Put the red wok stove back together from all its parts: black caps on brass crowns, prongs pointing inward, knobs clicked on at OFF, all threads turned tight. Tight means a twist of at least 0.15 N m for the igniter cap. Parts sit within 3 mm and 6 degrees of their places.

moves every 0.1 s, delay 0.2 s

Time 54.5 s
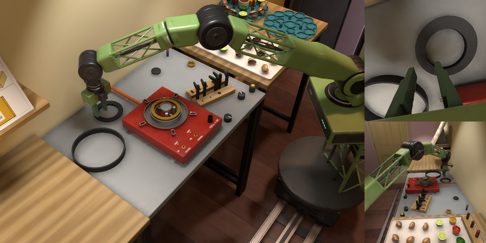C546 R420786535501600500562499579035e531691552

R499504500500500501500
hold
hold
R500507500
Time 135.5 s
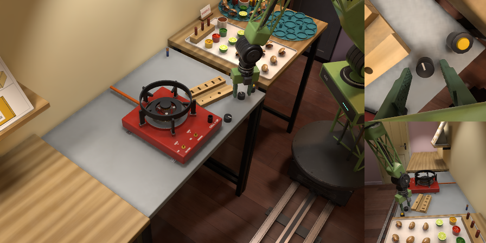C546 R569792570500600500598500521054e616623582

hold
hold
R500499500499500499470
hold
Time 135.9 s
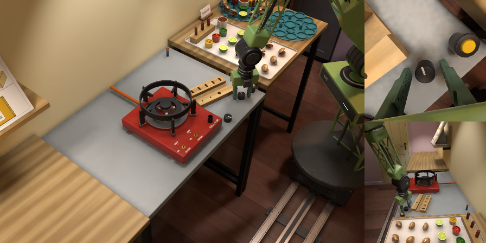C546 R569794570500600500598500521054e614625582

R500500500500500500500
hold
hold
hold
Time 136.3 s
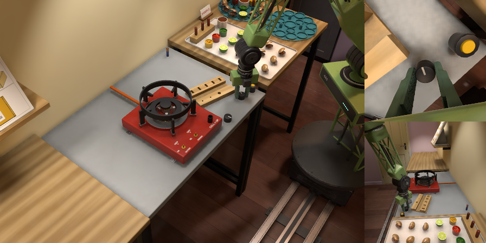C546 R569794570500600499598500521034e614625582

hold
hold
R499491499
R497481497500499500500
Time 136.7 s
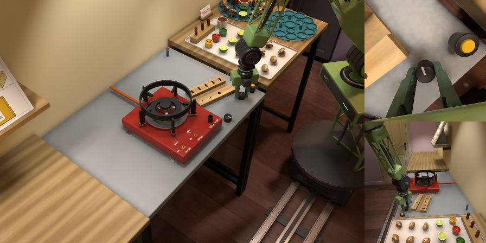C546 R569794570500600499598500521033e614625582

R492473489500497500500
R484471480500494500500
R477472471500492500500
R473475465500490500500
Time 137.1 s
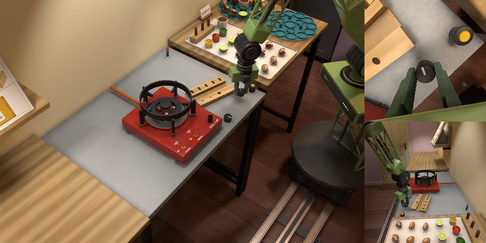C546 R566785567500600500597500524033e619621582

R471480461500489500500
R470484460499489500500
R469486459499489500500
R469488459500489501500
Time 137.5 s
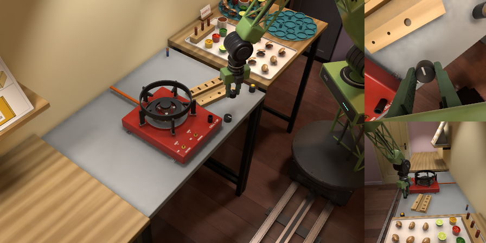C546 R554775551501600500592499539033e622621576

R468491459500489501500
R468493459499488500500
R468495458499488500500
R468497458500488501500
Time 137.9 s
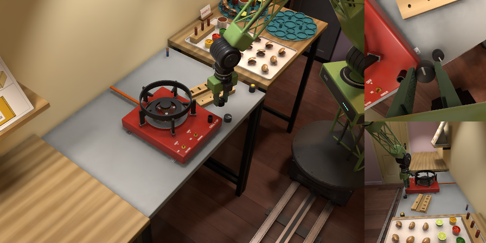C546 R540769533501600500584500555033e617626567

R468500458500488501500
R469504459499489500500
R473509464499490500500
R478513470500492501500
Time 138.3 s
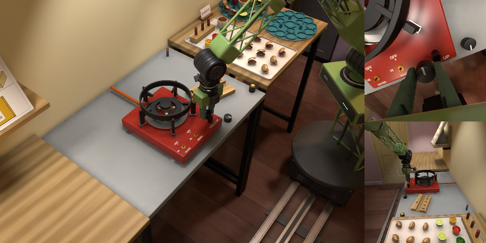C546 R526768514501600500572499569033e609635557

R486514481500495501500
R493513492
R497507498499499500500
hold
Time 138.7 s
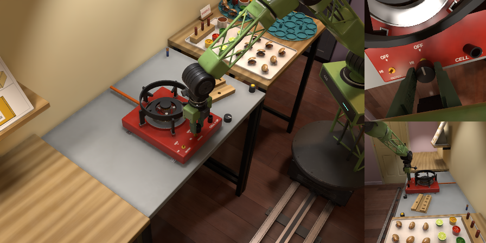C546 R517774503501600500565500576033e602645548

hold
hold
R501506501
R501511501
R500513500
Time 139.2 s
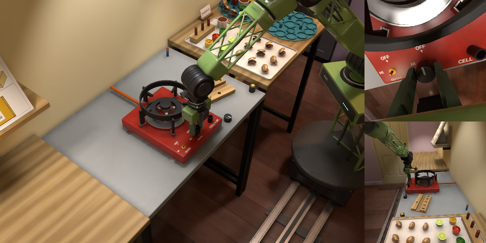C546 R517775502501600499564500577033e600646548

R500512500500500501500
R500512500
R500511500
R500512500
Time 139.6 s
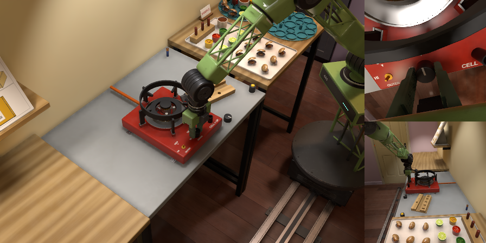C546 R517780503500600499564500577033e599648547

hold
R501511500
hold
R501510500
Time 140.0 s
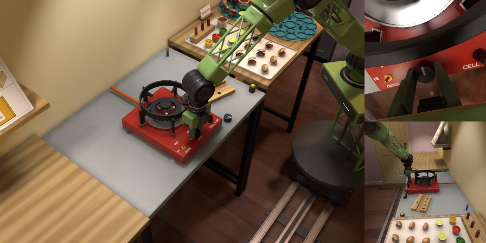C546 R517781503499600499564501577033e599648547

R501507500
R501504500
R501501500
R501499500
R501498500
hold
hold
R501498500501500499511
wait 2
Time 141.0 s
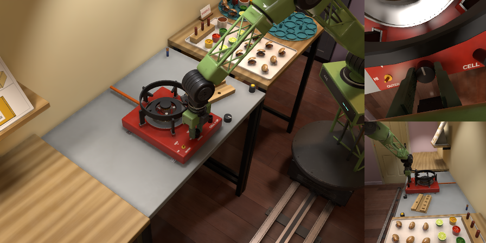C546 R517781503500600499564501577033e599648547

hold
hold
hold
R500492500
R501483501500501500500
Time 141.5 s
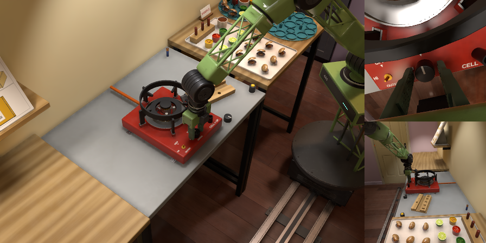C546 R517780503500600500564500577044e599648547

R507478507500504500500
R513480513500509500510
R519482519500514500500
R523485523500516500500
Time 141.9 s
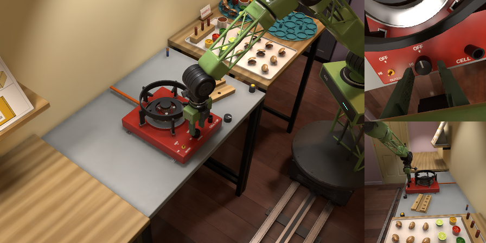C546 R518774504500600500566500575044e602645549

R525490525500518500500
R526494525500518500500
R526497525500518500500
R526500525500518499500
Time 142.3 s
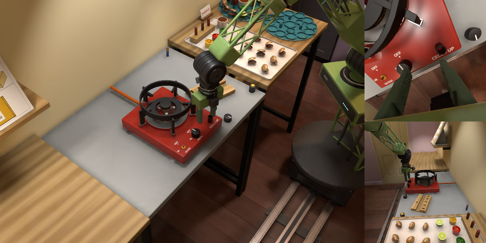C546 R528767514500600500582500557054e610635556

R526504525500518499500
R525508525500518500500
R525514525500517500500
R524520523500516499500
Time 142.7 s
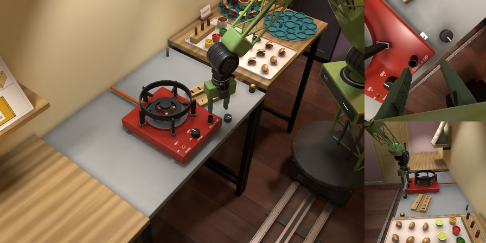C546 R540768525500600499595500532054e617627562

R519528518501513499500
R512532512501509500500
R506527506500505500500
R502517502
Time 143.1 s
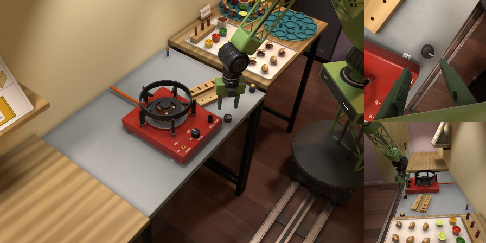C546 R550776534500600499600500508054e619626566

R500509500
hold
hold
hold
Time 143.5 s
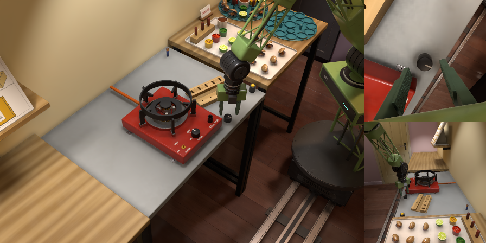C546 R551785536500600499600500503054e614629564

R500506500
R500513500
R499517500
R500516500
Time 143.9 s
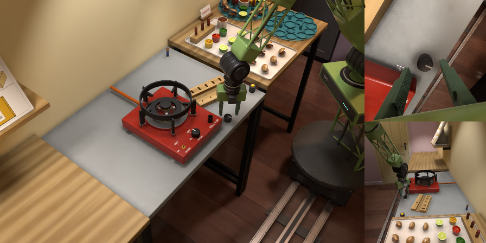C546 R551786536500600499600500503054e614629564

R500513500
R500509500
hold
R500501500
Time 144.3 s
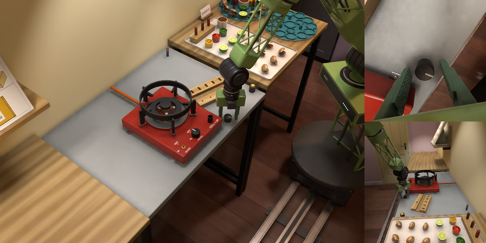C546 R551793536500600500600500504054e609633562

R500500500500500500470
hold
hold
hold
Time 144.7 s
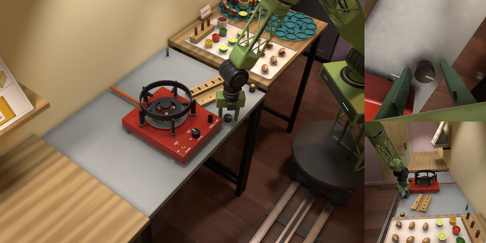C546 R551794536500600499600500504054e609634562

hold
hold
hold
hold
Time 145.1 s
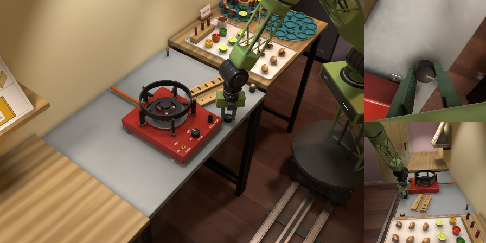C546 R551794536500600500600500504033e609634562

R500490500
R499478500500499500500
R497468497500494500500
R494465494500489500500
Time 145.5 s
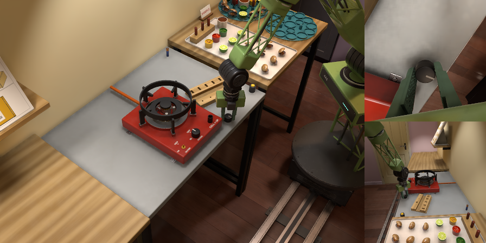C546 R551792536500600500600500503033e610633562

R493469492501485500500
R491478491500483500500
R490485490500482500500
R491487490500481500500
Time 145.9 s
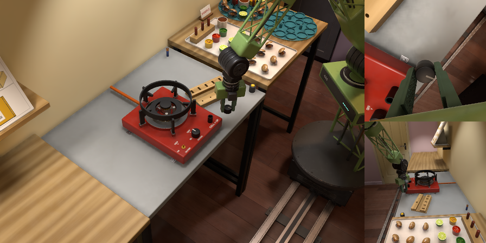C546 R549778534500600500598500519033e617627565

R491490489500481500500
R491492490500482500500
R490492490500482500500
R491493490500482500500
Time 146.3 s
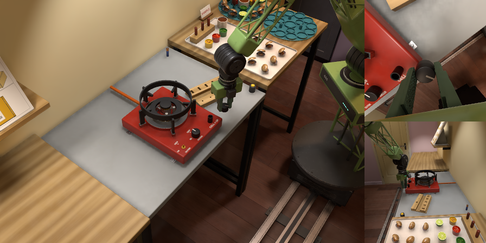C546 R545772529500600500589500546033e618626564

R490495490499482500500
R491495490500482500500
R490496490500482500500
R491497490500482500500
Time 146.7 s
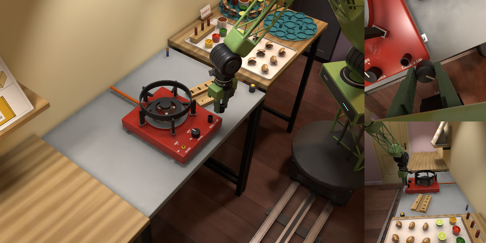C546 R541769525500600500572500569033e617628562

R491497491500482500500
R491497490500482501500
R490497490500482501500
R491497490500482500500
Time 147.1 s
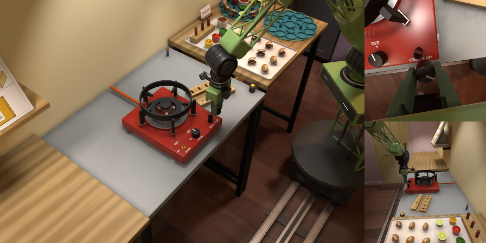C546 R537767520500600500550500586033e615630560

R491498490500482500500
R491499490500481500500
R491499490500481500500
R490499490499482500500
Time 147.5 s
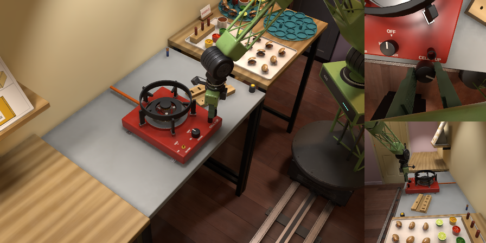C546 R532766516500600500524500597033e614632557

R490499490499482500500
R491500490500482500500
R491500490500482500500
R490500491500482500500
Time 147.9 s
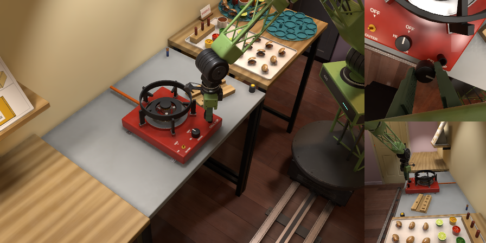C546 R528766512500600499495501600033e611635555

R490501491500482500500
R491500490500482500500
R491501490500482501500
R491501490500482501500
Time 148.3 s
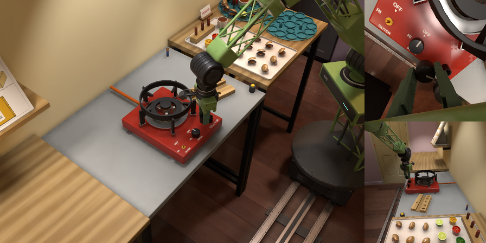C546 R524766507501600500467500595033e608638552

R491502490500482500500
R490501490500482500500
R491502490500482500500
R491502489500482500500
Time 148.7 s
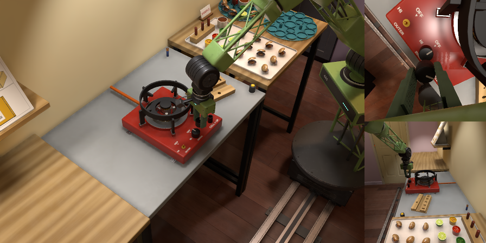C546 R520766503500600500442500582033e605641550

R491503490500482500500
R491503490500481500500
R491503490500481500500
R490504490500482500500
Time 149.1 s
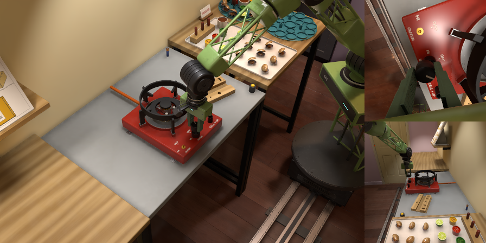C546 R516767498500600500422500562033e602645547

R490505491500482501500
R491504491500482501500
R491505490500482500500
R490507490500482500500
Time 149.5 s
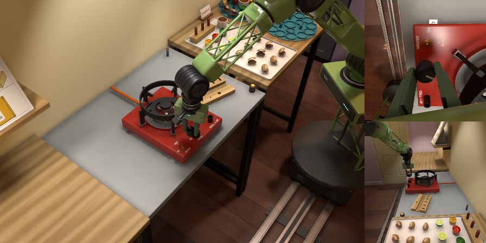C546 R511769494500600500407500537033e599650544

R491509491500483500500
R492509491499485500500
R494510494499489500500
R497509497500494500500
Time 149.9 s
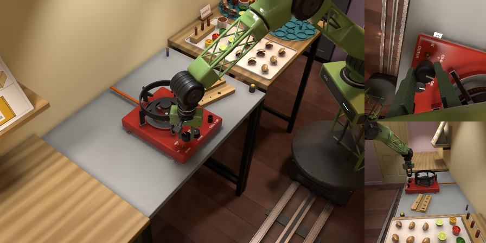C546 R507772490500600500401500510033e596655541

R499504498500497501500
R500502499
R500500500500500500500
R500500500
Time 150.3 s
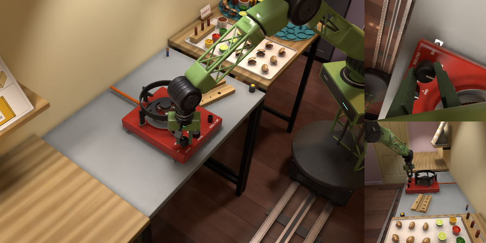C546 R505775488500600500400500499033e594658539

R500501500
R500505500
R500511500500500499500
R500513500
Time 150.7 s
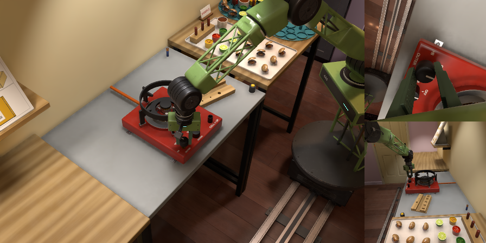C546 R506775488500600500400500499033e594658539

R500513500
R500513500
R500511500
R501511500
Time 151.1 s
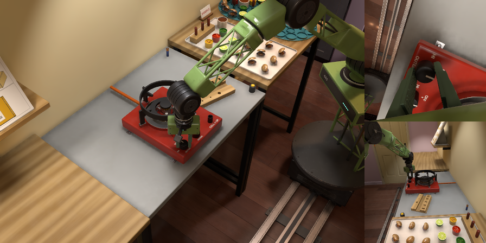C546 R505780488500600500400500499033e592660538

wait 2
R501508500
R501504500
R501501500
R501499500
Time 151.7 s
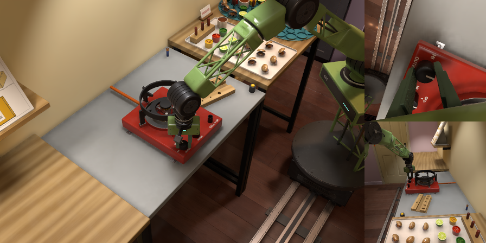C546 R505781488500600500400500499033e592660538

hold
R501498500
hold
hold
R501498500500500500511
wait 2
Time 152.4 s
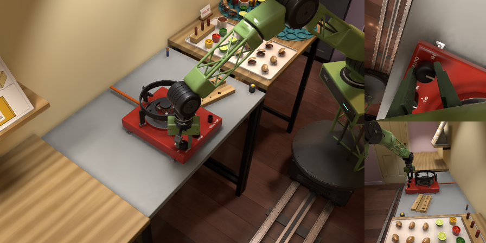C546 R505781488500600500400500499033e592660538

hold
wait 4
R499500500
hold
hold
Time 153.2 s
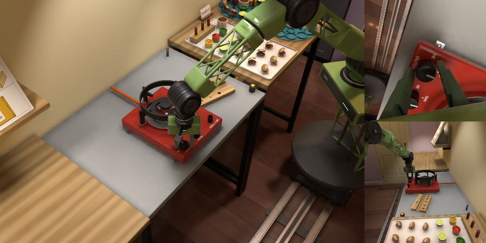C546 R505780488500600500400500499044e592660538

hold
R500492499
R500481499
R500468500
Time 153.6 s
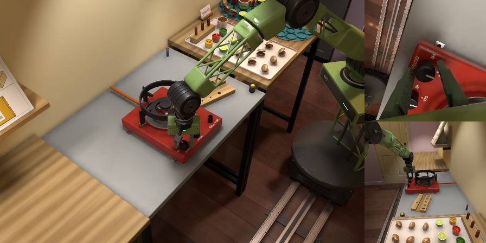C546 R505780488500600500400500499044e592660538

R500461501
R500460503500501499500
R499464507500502499500
R498472518500506500500
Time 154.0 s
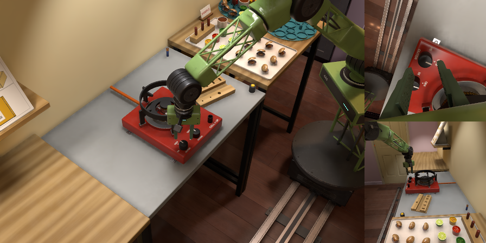C546 R505765488500600500400500499044e596655540

R497475530499510500489
R495480542499513500500
R494487548499515500500
R494492551499516500500
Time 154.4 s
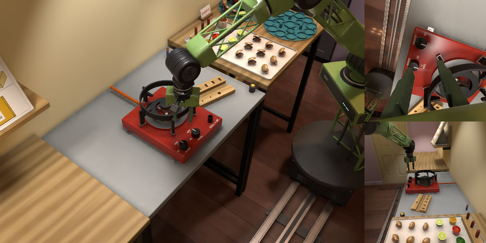C546 R504752498500600499401501510040e599648547

R493496552499516500500
R493499552499516501500
R494501552499517501500
R494501552499517500500
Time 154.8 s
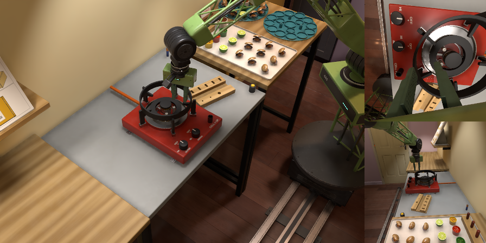C546 R501749521500600497406501534033e600641561

R493504552499516500500
R493505552499516501500
R494505552499517501500
R493506552500517501500
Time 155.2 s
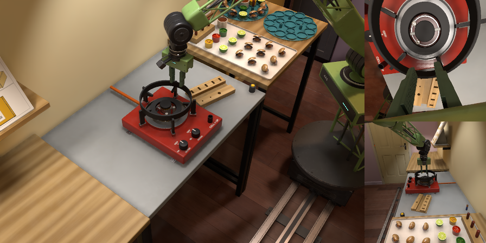C546 R498751544498600495418501557033e600637574

R493508552500516501500
R494509552500516501500
R494509552500516501500
R493510551499516501500
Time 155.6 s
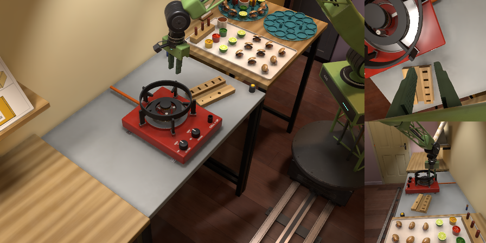C546 R496754567495600495435500576033e599635586

R493511552499516501500
R493511552500516501500
R493511551500516501500
R494513551500516501500
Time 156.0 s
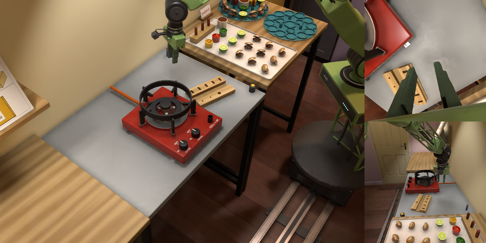C546 R493758590492600495456501590033e597636598

R494514551500516502500
R494514551500516502500
R493516551500516501500
R493518550501516501500
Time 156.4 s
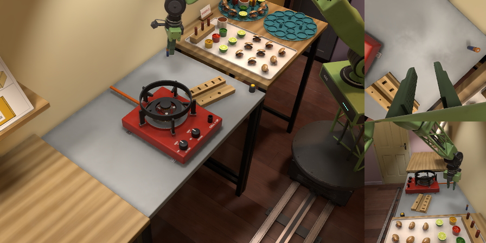C546 R490764613489599497480501598033e594638610

R494519548501515501500
R495520544500514501500
R495523539500512501500
R497519525501508501500
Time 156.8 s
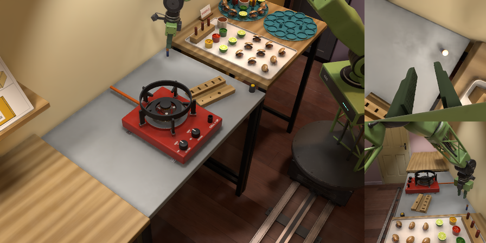C546 R487772635487599500504500600033e590643621

R499513512501504501500
R499507504
hold
hold
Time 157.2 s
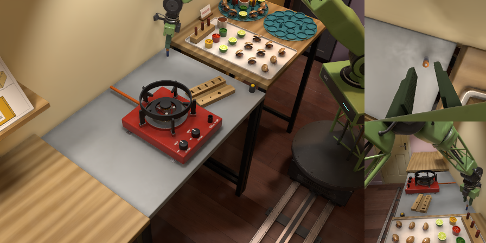C546 R486780645486599502514500599033e586648628

hold
R500506499
R500512499
R498515500
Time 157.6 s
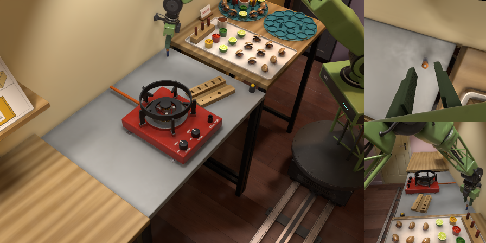C546 R486780645486599502514500599033e586648628

R498515500
R498512500
R499508500
R500503500
